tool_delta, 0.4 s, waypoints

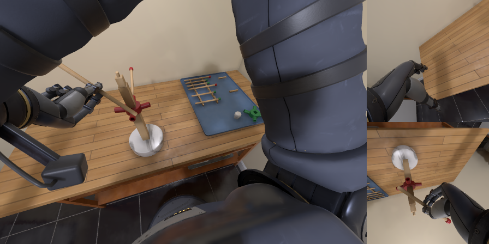R -192 168 220, 20 16 97, -59 81 -1, 6, tips 14 37 125, 21 58 125, 4 57 124, -10 40 66, -21 39 60. L -519 272 48, 0 100 0, 42 0 -91, 96, tips 15 12 123, 21 -106 124, 4 -106 125, -13 -107 122, -28 -104 102. Base. Camera 506, 0 78 62, 100 0 0

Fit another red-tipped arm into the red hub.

R459595495492469470494t499509497i500497499m500495497r500500500l500500500 L500500500 B500500500
